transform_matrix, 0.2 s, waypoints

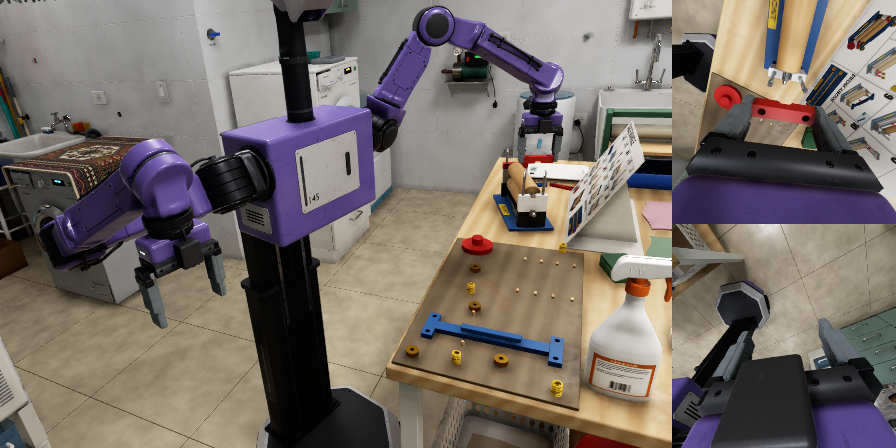R 259 -460 270, 0 0 -100, 0 -100 0, 94. L 388 568 236, 0 -1 -100, 82 57 -1, 79. Base. Camera 864 -729 661, -64 64 -42, 73 68 -9
right matrix: 1.000 0.000 0.000 0.259 0.000 -1.000 0.000 -0.460 0.000 0.000 -1.000 0.270; gripper: 0.094
left matrix: -0.574 0.819 -0.004 0.388 0.819 0.574 -0.013 0.568 -0.008 -0.011 -1.000 0.236; gripper: 0.079
base: 0.000 0.000 0.000

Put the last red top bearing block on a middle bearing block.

right matrix: 1.000 0.000 -0.001 0.259 0.000 -1.000 -0.001 -0.460 -0.001 0.001 -1.000 0.270
left matrix: -0.575 0.818 -0.007 0.386 0.818 0.575 -0.005 0.577 0.000 -0.009 -1.000 0.230; gripper: 0.071
